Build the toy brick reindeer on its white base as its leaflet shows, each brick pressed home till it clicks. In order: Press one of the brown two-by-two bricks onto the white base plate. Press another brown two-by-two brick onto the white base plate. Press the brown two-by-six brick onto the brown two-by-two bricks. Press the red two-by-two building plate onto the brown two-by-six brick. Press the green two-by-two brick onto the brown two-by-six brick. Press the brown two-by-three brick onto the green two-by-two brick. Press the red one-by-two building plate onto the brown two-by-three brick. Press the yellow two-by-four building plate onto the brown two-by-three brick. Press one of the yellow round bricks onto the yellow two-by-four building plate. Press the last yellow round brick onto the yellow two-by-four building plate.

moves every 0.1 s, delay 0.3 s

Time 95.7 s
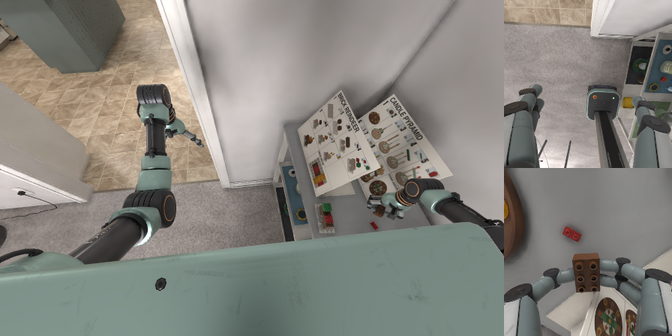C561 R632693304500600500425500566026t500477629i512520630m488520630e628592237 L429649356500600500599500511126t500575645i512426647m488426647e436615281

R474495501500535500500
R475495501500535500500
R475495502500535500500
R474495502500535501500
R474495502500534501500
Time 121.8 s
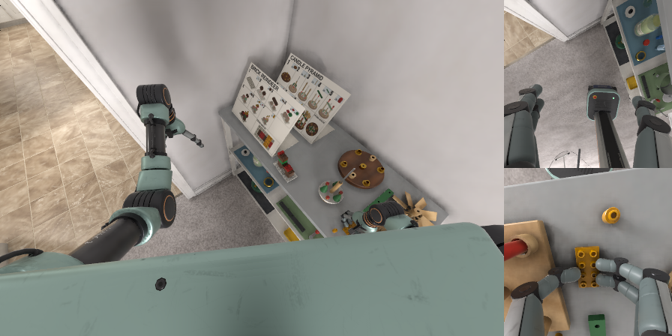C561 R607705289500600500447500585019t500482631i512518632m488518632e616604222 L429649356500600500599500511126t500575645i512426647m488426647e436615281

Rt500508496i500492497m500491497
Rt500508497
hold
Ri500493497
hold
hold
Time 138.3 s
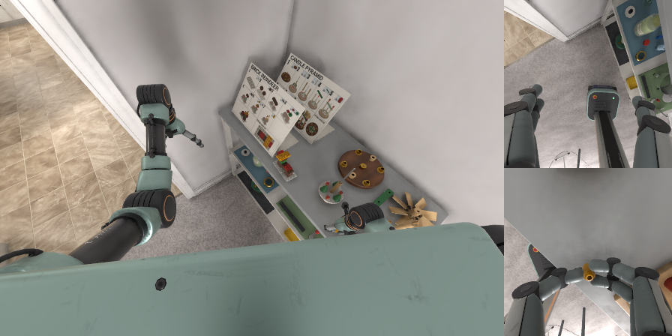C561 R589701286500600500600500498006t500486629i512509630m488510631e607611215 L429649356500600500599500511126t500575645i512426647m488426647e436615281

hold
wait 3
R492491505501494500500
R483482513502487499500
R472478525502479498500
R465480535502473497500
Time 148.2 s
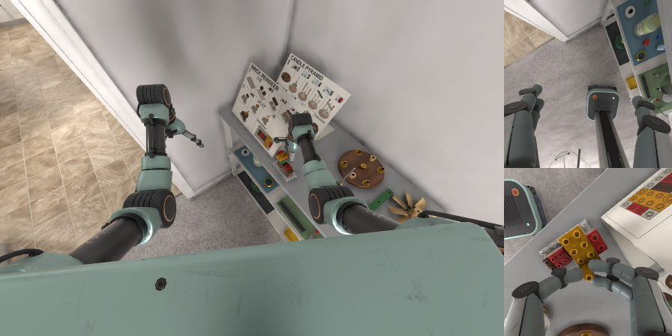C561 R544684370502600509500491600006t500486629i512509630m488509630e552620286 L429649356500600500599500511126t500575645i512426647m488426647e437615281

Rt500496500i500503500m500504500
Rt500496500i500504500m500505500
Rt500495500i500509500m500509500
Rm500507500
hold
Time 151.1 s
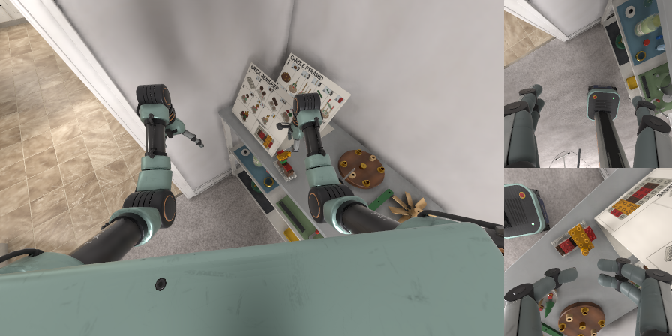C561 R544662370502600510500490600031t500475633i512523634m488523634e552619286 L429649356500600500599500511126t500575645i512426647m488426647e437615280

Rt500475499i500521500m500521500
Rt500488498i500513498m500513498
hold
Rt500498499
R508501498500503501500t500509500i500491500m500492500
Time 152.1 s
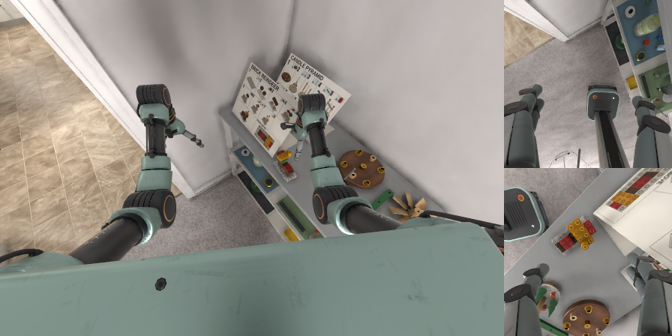C561 R552663369502600509513491599109t500436646i512562647m488562647e558620285 L429649356500600500599500511126t500575645i512426647m488426647e437615280

R557509486498533502500t500506500i500487500m500488500
R554509481498533502500t500506500i500487500m500488500
R553510477498533502500t500507500i500488500m500488500
R552511473498533502500t500508500i500488500m500488500
R550511470498532502500t500509500i500488500m500488500
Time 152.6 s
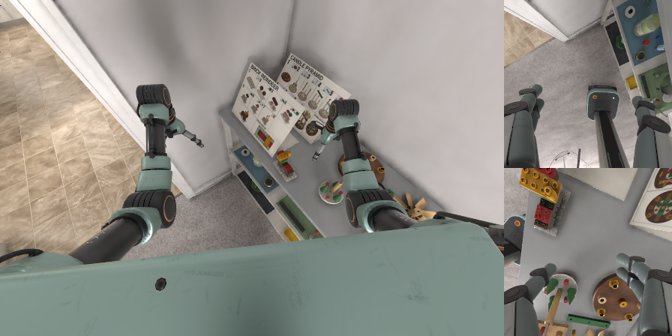C561 R580668364501600505564495577083t500446645i512545646m488546647e580619281 L429649356500600500599500511126t500575645i512426647m488426647e436615280

R549511468498533502500t500509500i500495500m500489500
R546511466497533502500t500509500i500495500m500495500
R544511464497533502500t500512500i500496500m500496500
R542511463497532502500t500512500
R540510461497532502500t500502500m500496500
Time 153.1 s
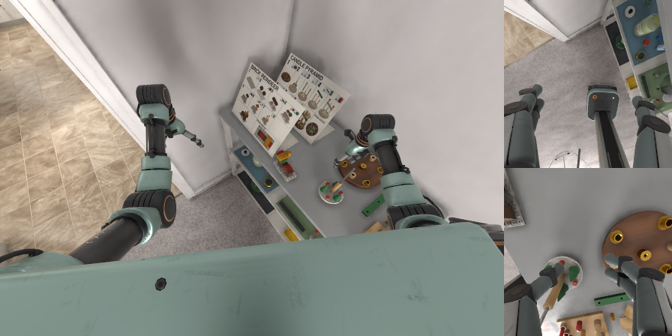C561 R606673349500600501596500529056t500458645i512532646m488531647e602615269 L429649356500600500599500511126t500575645i512426647m488426647e436615281

R538510461497532502500t500502500m500499500
R537510459497533502500t500503500i500498500m500498500
R535510459497533502500t500508499i500496499m500496499
R533510460497532502500t500501500i500499500m500499500
R531510460496533502500t500501500i500501500m500501500
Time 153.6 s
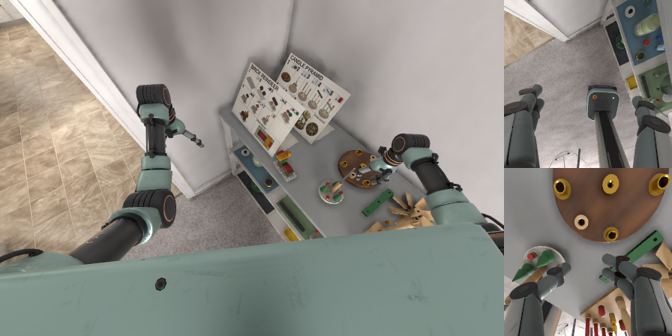C561 R626678329495600497596504472044t500467646i512528646m488528647e619603254 L429649356500600500599500511126t500575645i512426647m488426647e436615281

R528510460496532502500t500499500
R526510460496533502500m500502500
R524510461497532503500
R519509465497530503500
R515509470497527502500
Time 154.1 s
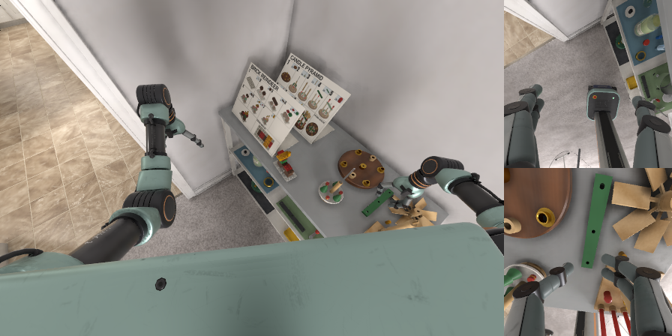C561 R642683309489599495564503424040t500471645i512528646m488528647e630588245 L429649356500600500599500511126t500575645i512426647m488426647e436615281

R510511476497522502500
R506513482498514502500
R503513487499507501500
hold
hold
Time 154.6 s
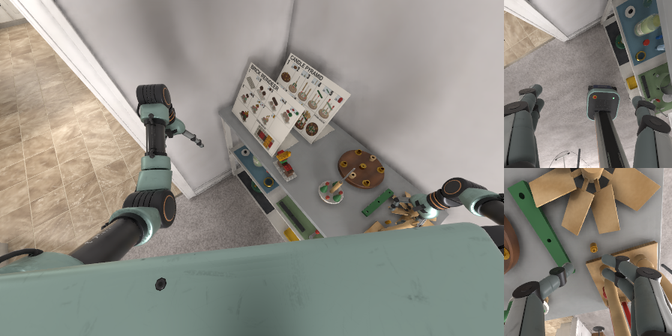C561 R649688296483598496527501404041t500471645i512528646m488528647e632582241 L429649356500600500599500511126t500575645i512426647m488426647e436615281

R499500500500500500500
hold
hold
hold
hold
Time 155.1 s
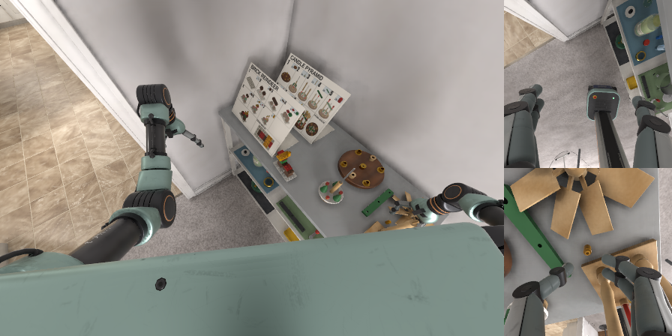C561 R649690294483598496525501403041t500471645i512528646m488528647e632584240 L429649356500600500599500511126t500575645i512426647m488426647e436615281

hold
R501510499t500504500i500496500m500495500
R502519499
R501525499t500504500i500496500m500495500
R501524499t500504500i500496500m500496500
R500519499i500498500
R499513499i500498500
R499507499500500499500t500503500i500498500m500497500
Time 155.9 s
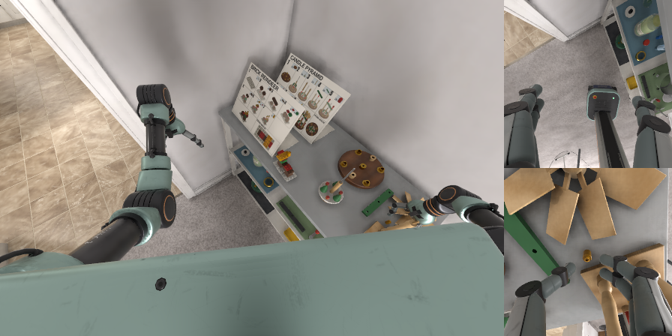C561 R650697294482598496525501403032t500475645i512524646m488524647e626595242 L429649356500600500599500511126t500575645i512426647m488426647e436615281

Rt500499500i500501500m500499500
Rt500500501i500500501m500501500
Rt500499500m500501500
Ri500499500
hold
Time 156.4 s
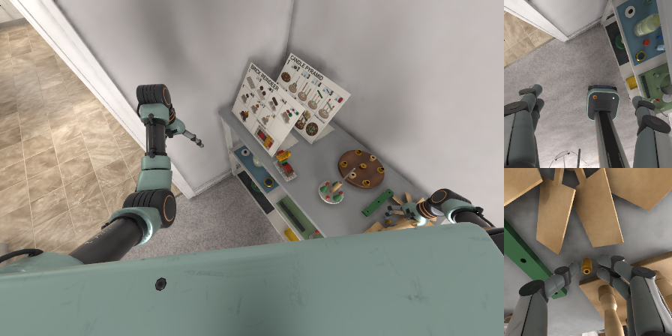C561 R649702294483598496525500403028t500477646i512522647m488521647e624599243 L429649356500600500599500511126t500575645i512426647m488426647e436615281

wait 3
Rt500504500i500496500m500496500
Ri500495500m500495500
Rt500504500m500495500
Rt500504500i500495500m500495500
Rt500504500i500495500m500495500
Rt500504500i500495500m500495500
Rt500504500i500495500m500495500
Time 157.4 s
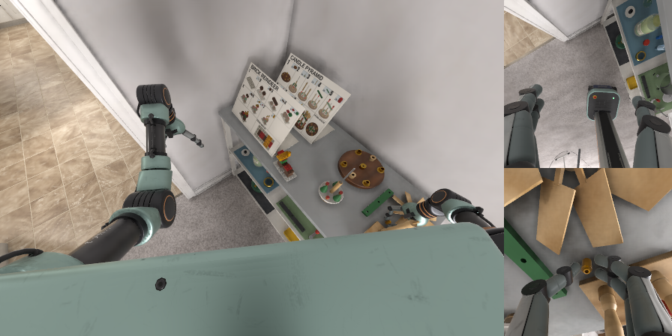C561 R650702294483598496525500403018t500482645i512516646m488516647e624599243 L429649356500600500599500511126t500575645i512426647m488426647e436615281

Rt500504500i500495500m500495500
Rt500502500i500495500m500498500
Rt500499500i500495500m500500499
Rt500503499i500498499m500496499
Rt500508497i500496498m500493498
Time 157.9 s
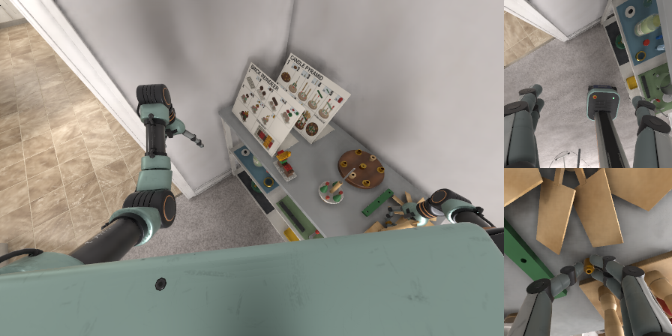C561 R650702294483598496525500403008t500486646i512510647m488511647e624598243 L429649356500600500599500511126t500575645i512426647m488426647e436615281

Rt500509497m500493498
Ri500496498
R499499499t500508497i500495498m500493497
R499496499
R500492499
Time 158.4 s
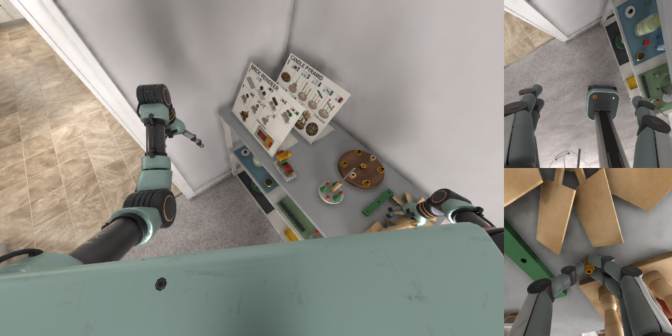C561 R650702294483598496525500403006t500487645i512508646m488510647e624598243 L429649356500600500599500511126t500575645i512426647m488426647e436615281

R500486499
R500483499t500509497
R499487500
Ri500495498m500492497
hold
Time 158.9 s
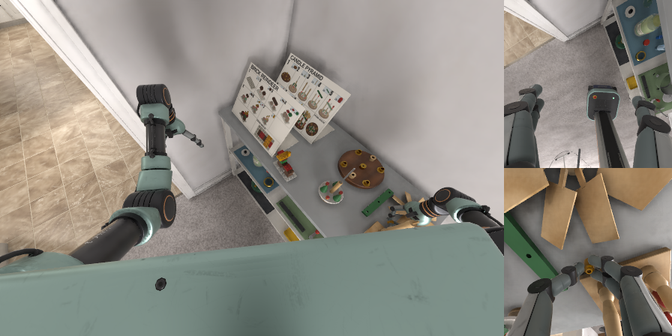C561 R650697294483598496525500403005t500487645i512508646m488510647e627593241 L429649356500600500599500511126t500575645i512426647m488426647e436615281

R500501499t500509496
Ri500494498m500491497
hold
Ri500494497m500490496
Rt500509496
Rt500510496
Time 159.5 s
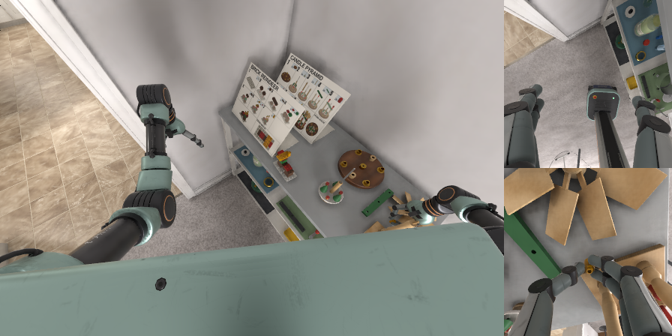C561 R650695294483598496525500403005t500488645i512508646m488511647e628591240 L429649356500600500599500511126t500575645i512426647m488426647e436615281

hold
hold
R493493510
R485486522500499500500
R475482537500498500500
R467483545500498501500
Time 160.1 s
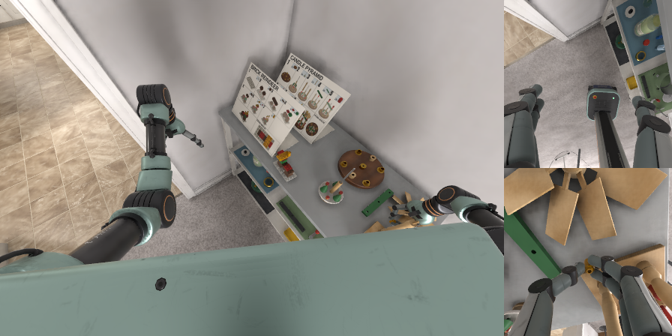C561 R649695294483598496525500403005t500488645i512508646m488510647e628591241 L429649356500600500599500511126t500575645i512426647m488426647e436615281

R461484551500498501500
R458484552500497500500
R456485550500497500500
R455484547500496500500
R452484544500496500500
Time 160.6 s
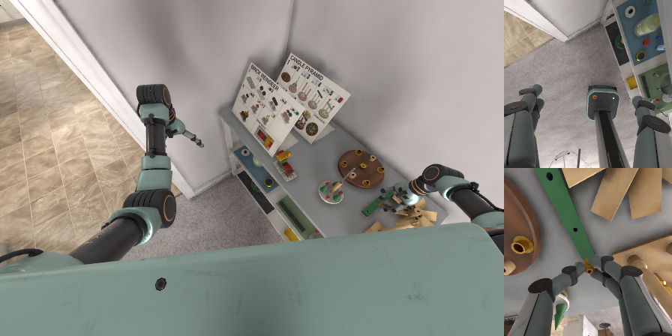C561 R634687316482598495528500404005t500488645i512508646m488510647e623599250 L429649356500600500599500511126t500575645i512426647m488426647e436615281

R450483541500496499500
R446483538500496499500
R445482535500496500500
R443483530500496500500
R440482527500495499500
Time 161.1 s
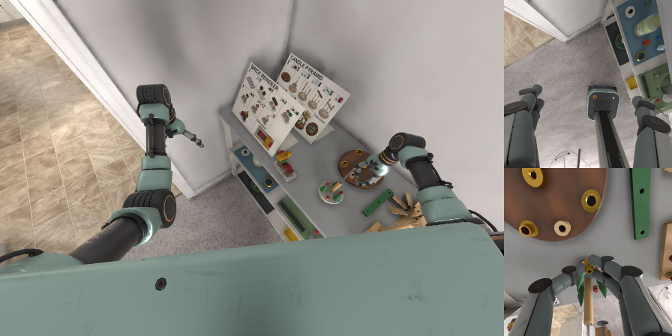C561 R610678339483598494534500406005t500488645i512508646m488510647e607612266 L429649356500600500599500511126t500575645i512426647m488426647e436615281

R438483523500495499500
R437484520499495499500
R435487517499495499500
R434490515500496499500
R434495513500496500500
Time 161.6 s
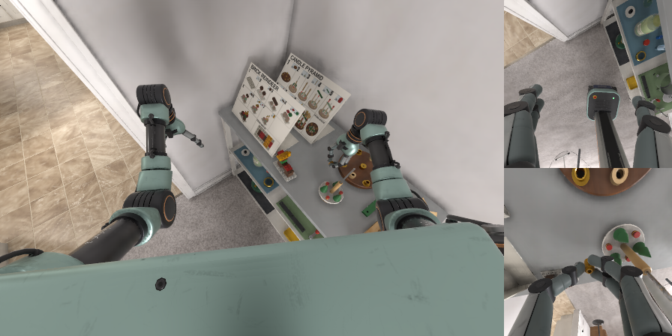C561 R580669354485599492541499409005t500488645i512508646m488510647e585618280 L429649356500600500599500511126t500575645i512426647m488426647e436615280

R434498513500496500500
R440505513500496499500
R449511511500497499500
R464517507
R478519505
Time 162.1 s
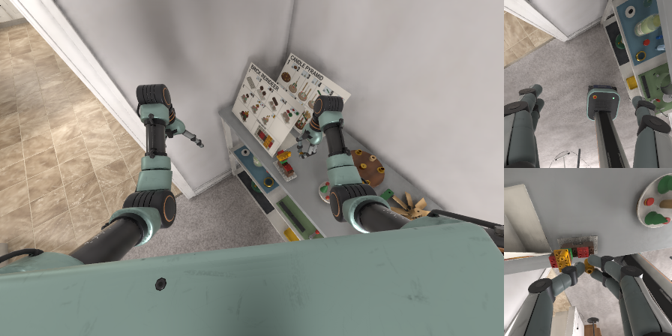C561 R547665362486599490548498412005t500488645i512508646m488510647e558618289 L429649356500600500599500511126t500575645i512426647m488426647e437615281

R492514502
R498506500
hold
hold
hold
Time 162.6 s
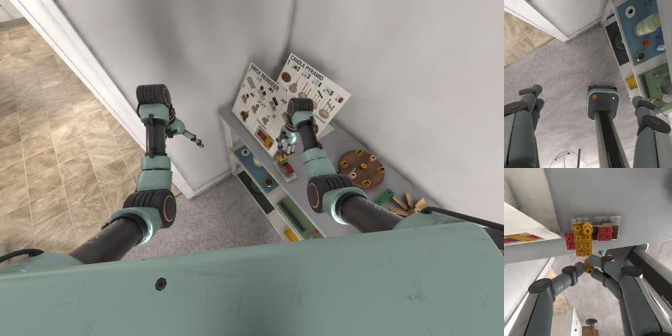C561 R533672365487599489550497413005t500488645i512508646m488510647e551615292 L429649356500600500599500511126t500575645i512426647m488426647e437615280

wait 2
R501508499
R502515498500501500500
R501514498
R501508499
hold
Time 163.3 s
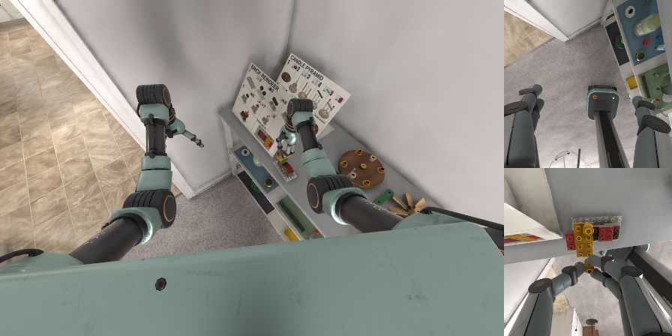C561 R534674365487599490550497413005t500488645i512508646m488510647e551615292 L429649356500600500599500511126t500575645i512426647m488426647e437615280

hold
hold
R499501499t500510495i500495498m500489495
hold
R499502499
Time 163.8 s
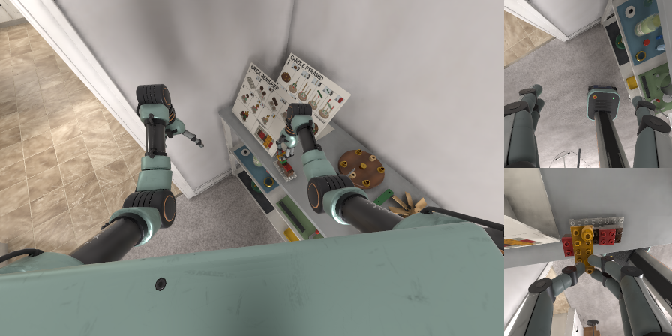C561 R534677365487599490549497413005t500488645i512508646m488510647e551615292 L429649356500600500599500511126t500575645i512426647m488426647e437615280

R500503499
R500504499
R500504499
R500503499
hold
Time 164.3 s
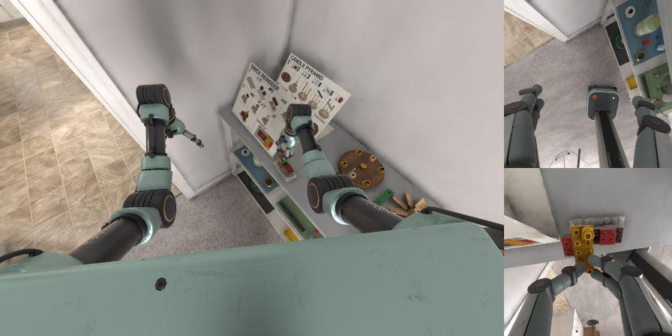C561 R534678365487599490549497413005t500488645i512508646m488510647e551615292 L429649356500600500599500511126t500575645i512426647m488426647e437615280

hold
R500503499
R500504499
R501505499
hold
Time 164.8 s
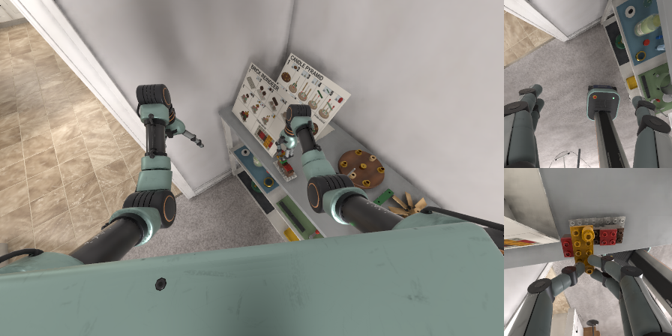C561 R534679365487599490549497413004t500488645i512508646m488510647e551615292 L429649356500600500599500511126t500575645i512426647m488426647e437615281

R501504499
hold
R501503499
R501499499
R501496498
R501495499
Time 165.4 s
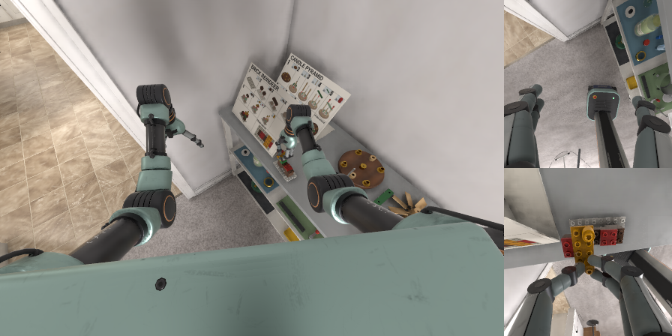C561 R534679365487599490549497413004t500488645i512508646m488510646e551615292 L429649356500600500599500511126t500575645i512426647m488426647e437615281

hold
hold
hold
hold
R501502499
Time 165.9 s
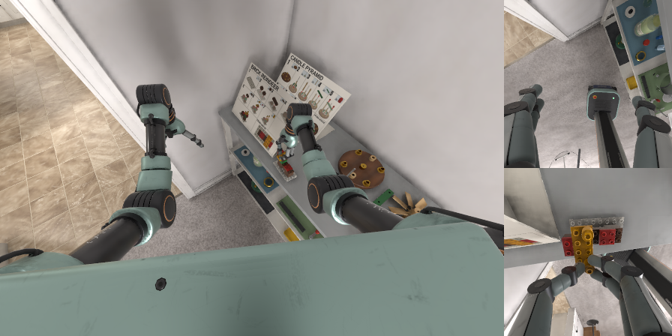C561 R534677365487599490549497413004t500488645i512508646m488510646e551615292 L429649356500600500599500511126t500575645i512426647m488426647e437615281

R500504499
R500505499
R500504499
hold
hold
R500501499
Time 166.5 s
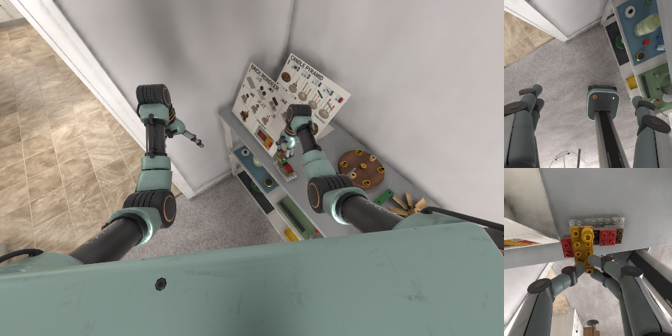C561 R534679365487599490549497413004t500488645i512508646m488510646e551615292 L429649356500600500599500511126t500575645i512426647m488426647e437615280

hold
hold
R500502499
R500504499
hold
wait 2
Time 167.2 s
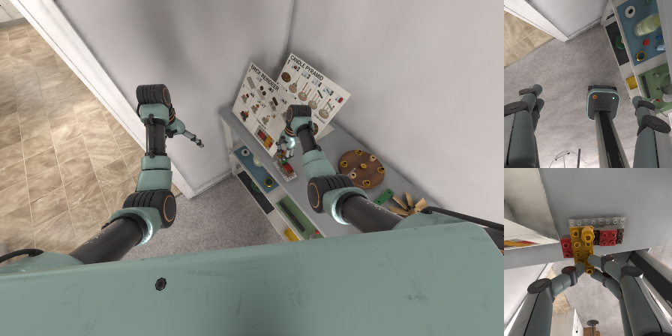C561 R534679365487599490549497413004t500488645i512508646m488510646e551615292 L429649356500600500599500511126t500575645i512426647m488426647e437615281

R500504499
R500505499
hold
hold
R500501499
R500499499t500507498i500496499m500492497
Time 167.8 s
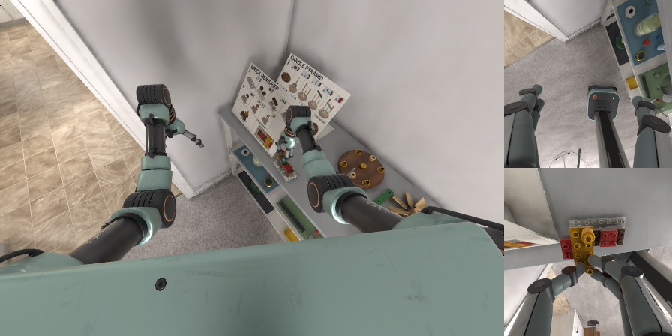C561 R534680365487599490549498413004t500488644i512508646m488510646e551615293 L429649356500600500599500511126t500575645i512426647m488426647e437615281

Rt500502499i500499500m500497499
Rt500499500i500501500m500501500
Rt500498500i500502500m500502500
Rt500497500i500504500m500503500
Rt500496500i500505500m500504500
Rt500493500i500511500m500509499
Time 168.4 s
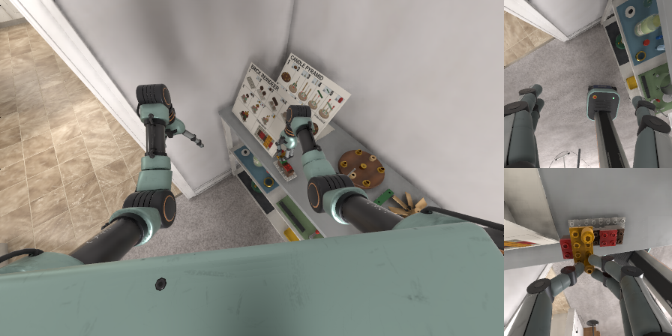C561 R534680365487599490549497413008t500486645i512509646m488512647e551615292 L429649356500600500599500511126t500575645i512426647m488426647e437615280

Rt500495500i500509500
Rm500505500
hold
hold
hold
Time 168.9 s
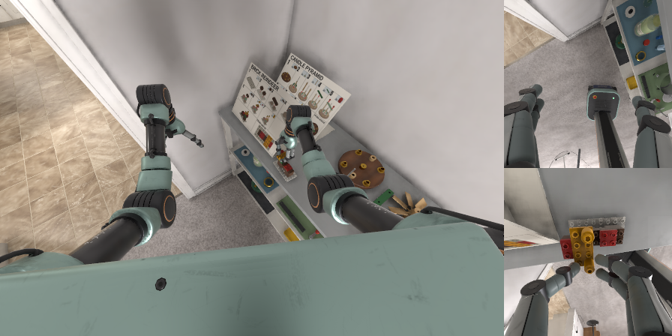C561 R534679365487599490549497413024t500479645i512520646m488520646e551615292 L429649356500600500599500511126t500575645i512426647m488426647e437615280

R501496499
R501491499
R500486499
R500483498
R500478499
R500474499t500495500i500504500m500504500
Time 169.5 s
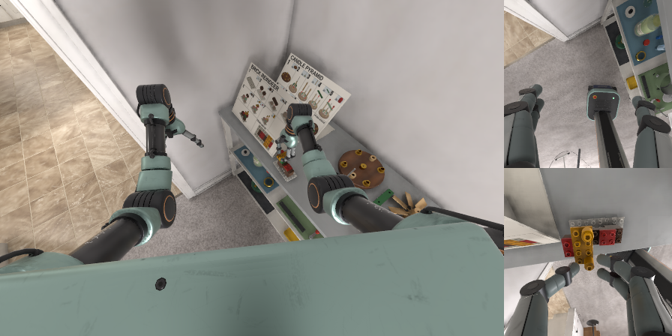C561 R534676365487599490549497413025t500479645i512521646m488521647e551615292 L429649356500600500599500511126t500575645i512426647m488426647e437615280

R500469499t500486500i500513500m500513500
R500467499t500483500i500517500m500517500
R500471499
R500477499t500493500
R500488499
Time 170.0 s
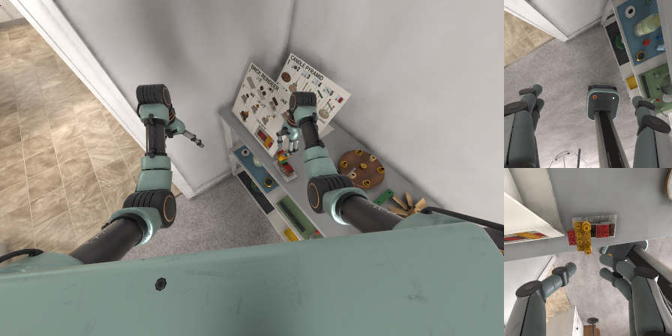C561 R534662365487599490549498413046t500468645i512530647m488531647e551615292 L429649356500600500599500511126t500575645i512426647m488426647e437615280

R500496499
hold
hold
hold
hold
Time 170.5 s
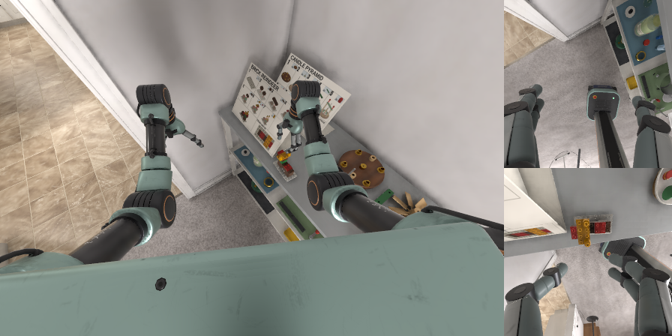C561 R534656365487599490549497413060t500461645i512538646m488538647e551614293 L429649356500600500599500511126t500575645i512426647m488426647e437615280

hold
hold
hold
hold
hold
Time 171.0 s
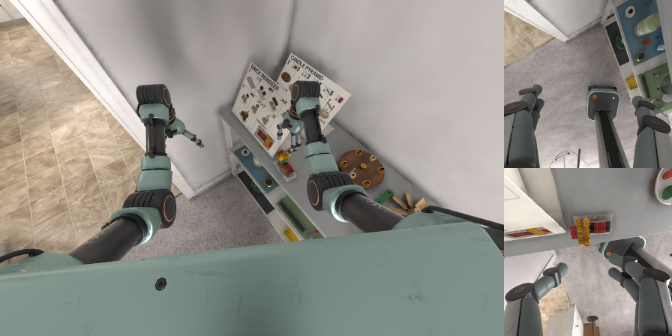C561 R534656365487599490549497413060t500461645i512538646m488538647e550614293 L429649356500600500599500511126t500575645i512426647m488426647e437615280

hold
hold
hold
hold
hold
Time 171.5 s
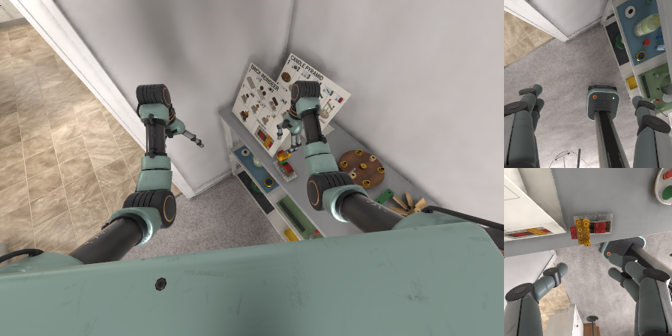C561 R534656365487599490549497413060t500461645i512538646m488538647e550614293 L429649356500600500599500511126t500575645i512426647m488426647e437615280

done
